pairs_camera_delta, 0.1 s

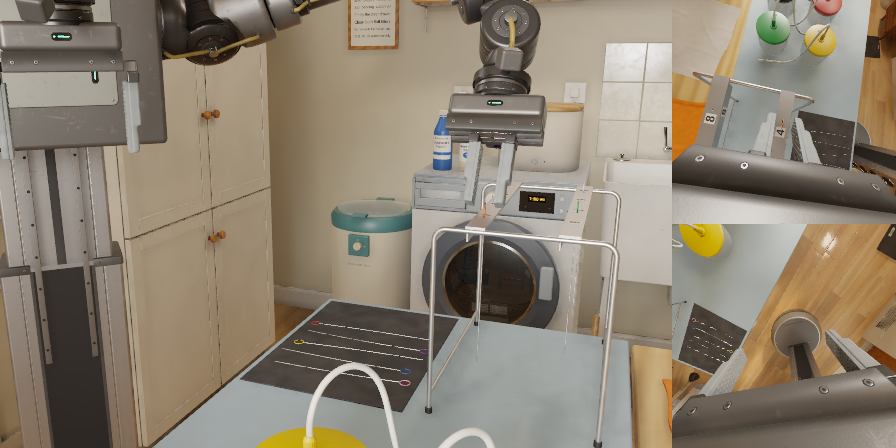R -274 -83 684, 1 97 24, -92 10 -37, 110. L 175 -34 773, -19 95 -23, -92 -9 38, 23. Camera 1263, -1 -97 -24

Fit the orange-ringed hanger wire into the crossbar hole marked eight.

R: position x=+0 y=+0 z=+0 | L: position x=+0 y=+7 z=+2
